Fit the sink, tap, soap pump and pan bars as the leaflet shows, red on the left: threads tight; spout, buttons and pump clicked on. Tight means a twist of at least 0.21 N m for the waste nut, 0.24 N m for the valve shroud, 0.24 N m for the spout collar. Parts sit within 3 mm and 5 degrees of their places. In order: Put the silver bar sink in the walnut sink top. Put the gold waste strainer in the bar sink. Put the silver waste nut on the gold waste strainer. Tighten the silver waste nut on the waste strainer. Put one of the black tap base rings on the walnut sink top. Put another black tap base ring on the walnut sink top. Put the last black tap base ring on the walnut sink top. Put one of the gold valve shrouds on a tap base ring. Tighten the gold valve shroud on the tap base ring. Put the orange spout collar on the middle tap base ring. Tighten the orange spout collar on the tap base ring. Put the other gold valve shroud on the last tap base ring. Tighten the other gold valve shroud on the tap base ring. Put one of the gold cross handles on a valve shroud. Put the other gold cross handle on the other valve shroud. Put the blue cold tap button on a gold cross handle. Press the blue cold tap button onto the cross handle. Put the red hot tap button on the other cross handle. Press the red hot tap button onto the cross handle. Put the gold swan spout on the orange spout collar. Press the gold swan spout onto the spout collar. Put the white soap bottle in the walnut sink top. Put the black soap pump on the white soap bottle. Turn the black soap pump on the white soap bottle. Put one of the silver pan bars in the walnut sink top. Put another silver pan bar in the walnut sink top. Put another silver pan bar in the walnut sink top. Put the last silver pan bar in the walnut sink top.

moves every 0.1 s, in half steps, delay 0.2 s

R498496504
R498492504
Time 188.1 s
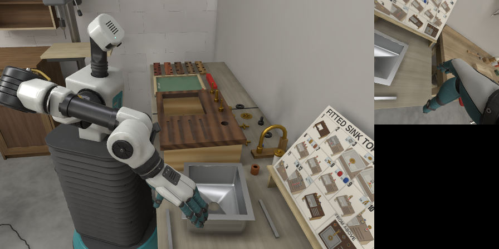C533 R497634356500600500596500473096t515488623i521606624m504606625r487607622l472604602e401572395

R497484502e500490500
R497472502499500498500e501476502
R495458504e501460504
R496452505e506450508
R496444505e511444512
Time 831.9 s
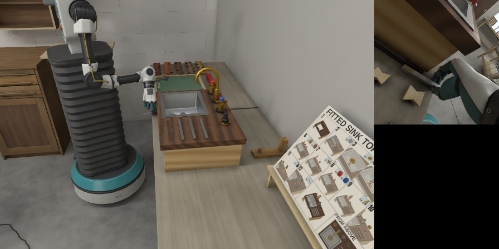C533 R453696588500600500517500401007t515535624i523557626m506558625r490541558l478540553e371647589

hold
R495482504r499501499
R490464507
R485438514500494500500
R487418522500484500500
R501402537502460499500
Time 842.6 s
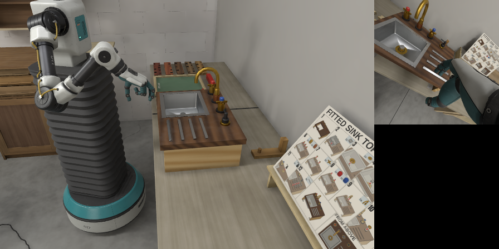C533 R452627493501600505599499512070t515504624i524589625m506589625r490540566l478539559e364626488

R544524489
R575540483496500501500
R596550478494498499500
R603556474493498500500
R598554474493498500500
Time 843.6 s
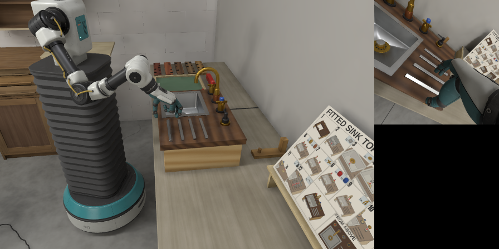C533 R480643486499600501599501514070t515504624i524589625m506589625r490540566l478539559e392628509

hold
hold
Rt500499500i500501500m500499500
Rt500496500i498505501m499487496
Rt500490500i495511500m498466482
Rt500486499i493513499m499460463
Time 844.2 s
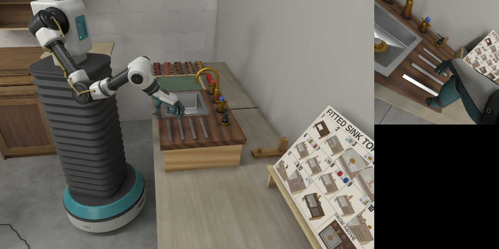C533 R482644485500600500599500514070t515504624i524589625m506589625r490540566l478539559e393628509

Rt500488499i494510498m501470460
Rm501488472
Ri498502499m501497488
Rm501499494
Rm500500496
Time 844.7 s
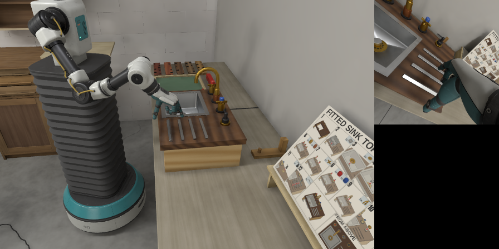C533 R482644485500600500599500514071t515488623i516605624m506544581r490540566l478539559e393628509

hold
Rt500502501i500498501
Rt500515501i500483500
Rt500516500i500483499
Rt500512500i500487495
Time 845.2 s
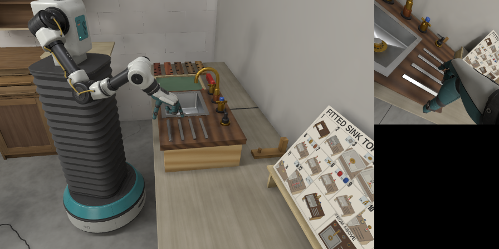C533 R482644485500600500599500514071t515488623i515606624m506543574r490540566l478539559e393628509

Ri501487483
Ri501488485
Rt500499497i501490490
Rt501505494i501491498
Rt501511486i501495500
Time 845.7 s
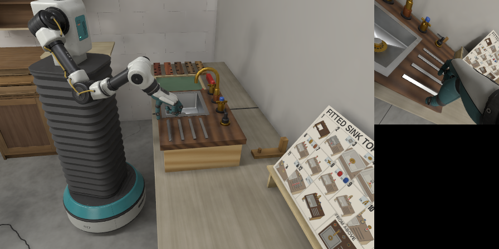C533 R482644485500600500599500514041t515504625i516578610m506543574r490540566l478539559e393628509

Rt501511484i501495500
Rt500509488
Rt500508495
Rt501508499i500499500
Rt500501500i500496499m500500499
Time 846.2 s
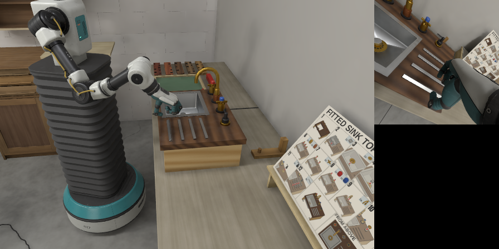C533 R482644485500600500599500514025t516516609i517569608m506543574r490540566l478539559e393628509

Rt500501500i500499500m501500500
Rt500502500
Rt500504498i500497498m500500499r500500499l501500499
Rt501502499i500501500m499500500r500500501l501500500
Rt501501500r500500501
